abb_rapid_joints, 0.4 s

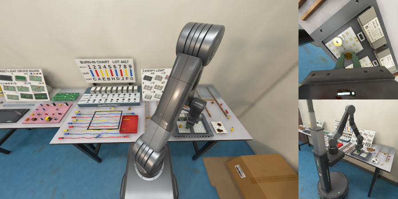R joints 40 37 112 0 30 78, 293 -284 57, 0 0 -100, 88 -47 0, 22. Torso joints 465. Base. Head 0 45. Camera -88 -2 709, 71 0 -71, 0 -100 0
MoveAbsJ [40.3,37.4,112.3,-0.3,30.4,78.0], vmax, fine, tool0;
g_MoveTo 22.4;
Set_torso [464.9];
Set_base [0.0,0.0,0.0];
Set_head [-0.1,44.9];

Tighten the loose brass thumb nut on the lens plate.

MoveAbsJ [40.6,37.3,112.3,0.3,30.2,89.0], vmax, fine, tool0;
g_MoveTo 13.4;
